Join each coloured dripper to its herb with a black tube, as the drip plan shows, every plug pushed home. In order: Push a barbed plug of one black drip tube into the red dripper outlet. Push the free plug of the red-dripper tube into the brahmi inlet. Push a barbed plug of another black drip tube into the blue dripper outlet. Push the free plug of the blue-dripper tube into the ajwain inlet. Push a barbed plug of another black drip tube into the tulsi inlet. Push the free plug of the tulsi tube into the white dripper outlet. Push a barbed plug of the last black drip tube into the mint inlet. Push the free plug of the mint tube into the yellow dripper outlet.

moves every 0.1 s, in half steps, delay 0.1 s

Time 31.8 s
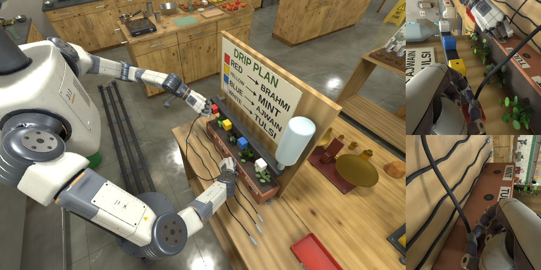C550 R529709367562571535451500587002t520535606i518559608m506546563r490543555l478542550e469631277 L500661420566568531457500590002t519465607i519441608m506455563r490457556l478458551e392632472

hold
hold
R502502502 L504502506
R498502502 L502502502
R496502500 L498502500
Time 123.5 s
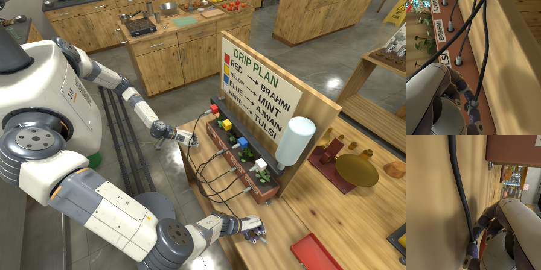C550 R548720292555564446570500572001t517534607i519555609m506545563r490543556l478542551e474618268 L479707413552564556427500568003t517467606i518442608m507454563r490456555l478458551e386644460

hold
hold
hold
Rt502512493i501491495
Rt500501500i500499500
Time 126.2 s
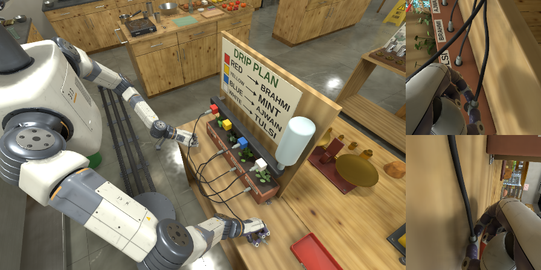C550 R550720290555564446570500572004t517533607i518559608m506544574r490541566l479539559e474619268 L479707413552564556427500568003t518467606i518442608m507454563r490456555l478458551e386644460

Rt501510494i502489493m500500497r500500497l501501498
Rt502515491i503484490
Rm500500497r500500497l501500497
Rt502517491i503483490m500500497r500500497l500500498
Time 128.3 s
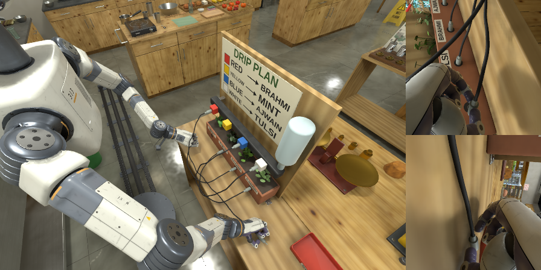C550 R550720290555564446570500572014t517528606i517569608m506543573r491540562l479539557e474619268 L479707413552564556427500568003t518467606i518442608m507454563r490456555l478458551e386644460

R502498498r499500502l500500502
Ri500499500r499500502
R502498498r500500502
Rr500500502
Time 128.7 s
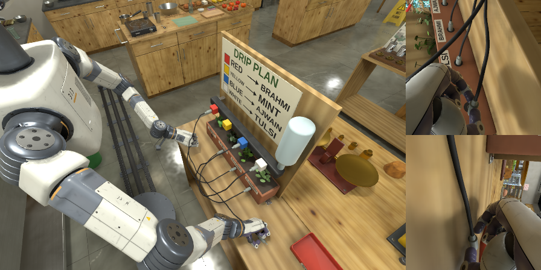C550 R551720290555564446570500572012t517528606i517566608m506543574r490540565l478539560e474619268 L479707413552564556427500568003t518467606i518442608m507454563r490456555l478458551e386644460

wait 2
Rt501505500i501495500
hold
R502502500t500504500i500495500
Ri501495500e504498506
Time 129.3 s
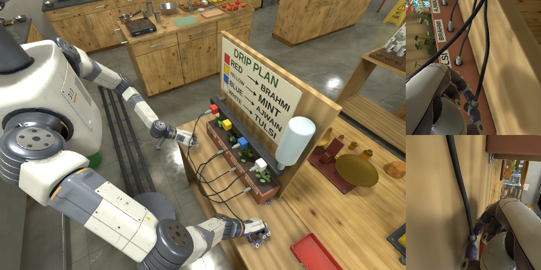C550 R551720290555564446570500572006t518532606i518562608m507543574r490540566l478539560e474618268 L479707413552564556427500568003t518467606i518442608m507454563r490456555l478458551e386644460

Ri501495500
Rt500502500i500497500
Rt501503498i501496497m500500499r500500499l500500499
Rt501509495i501491494m500500497r500500497l501500497
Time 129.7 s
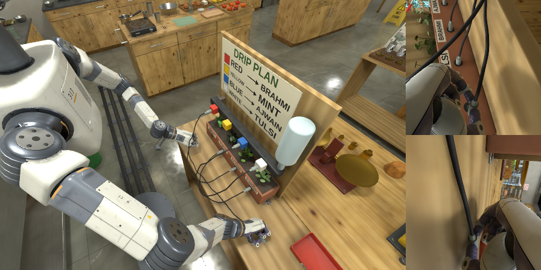C550 R551720290555564446570500572003t517533607i518559609m507543574r490540566l478539560e474618268 L479707413552564556427500568003t518467606i518442608m507454563r490456555l478458551e386644460

Rt502513492i503487491
Ri503488493m500500497r500500497l501501497
Rt501511495i502489495m500500497r500500497l501501497
Rt500507497i500492496m500500497r500500497
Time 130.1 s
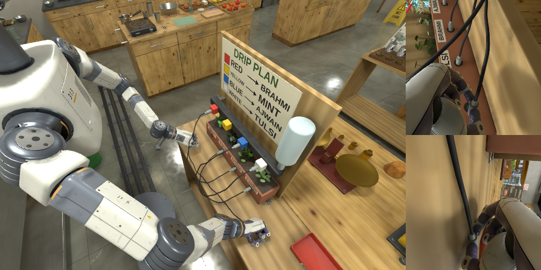C550 R551719290555564446570500571002t518534605i523558608m507544570r490540562l479539556e474618268 L479707413552564556427500568003t518467606i518442608m507454563r490456555l478458551e386644460

R496506500t501508496i498490495m500500497r500500497l500500498
Rt501508496i500491495m500500497r500501497l500500498
Ri501492496m500500497l500500498
R498496500t501507496m500500497r500501498l500501498
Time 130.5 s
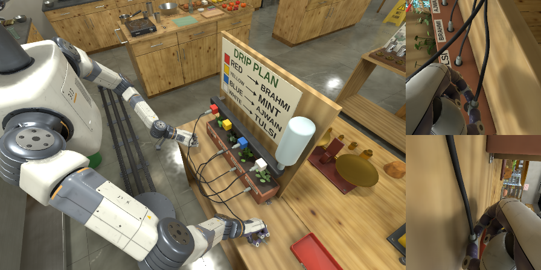C550 R551720290555564446570500572002t518534606i518558608m507544566r490541559l479540553e474618268 L479707413552564556427500568003t518467606i518442608m507454563r490456555l478458551e386644460

R496488500r500501498
R490476503m500501498l500501499
R482464505500498500500r499501499l500501499
R467452508500494500500
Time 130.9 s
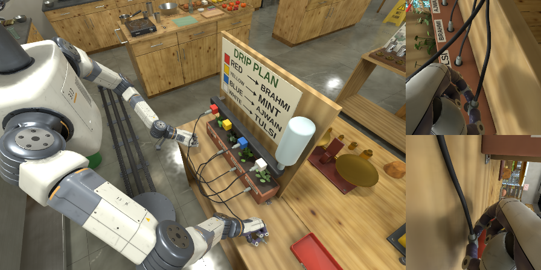C550 R549717290555564447570500572003t518534606i518558608m507544563r490542557l478541551e474616266 L479707413552564556427500568003t518467606i518442608m507454563r490456555l478458551e386644460

R447446512500488500500
R429446515500482500500t501508496i502491495r500501499e482452441
R417446518500476500500t501510495i502489494e478452441
R411446518500474500500t501512494i502488493e472454442
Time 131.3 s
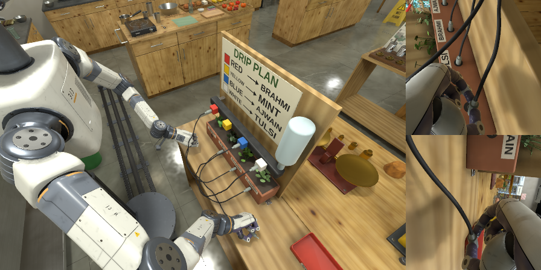C550 R538707293560564452563500578003t518534606i519558608m507545563r490543556l478542551e472608256 L479707413552564556427500568003t518467607i518442608m507454563r490456555l478458551e386644460

R409444519500474500500t501514493i502486492
R416442524500474500500t501516491i503485490
R424438532500472500500t502517490i503483489
R435430541500470500500
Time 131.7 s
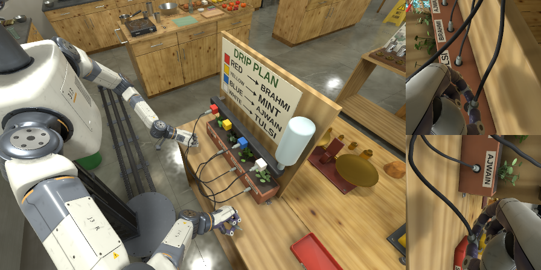C550 R521695298567564463548500588002t517534606i520558608m507545563r490543556l478542551e466599245 L479707413552564556427500568003t518467607i518442608m507454563r490456555l478458551e386644460

R447424548500470500500
R454422551500470500500
R458420553500468500500
R458420555500468500500
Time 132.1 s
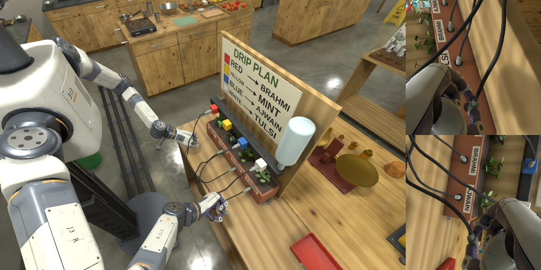C550 R511680308573564477529500596003t518534607i518558608m507545563r490543556l478542551e459592237 L479707413552564556427500568003t518467607i518442608m507454563r490456555l478458551e386644460

R458420557500468500500
R460426561500468500500
R465436567502470500500e500480498
R470448578502470500500t501516491i503485490
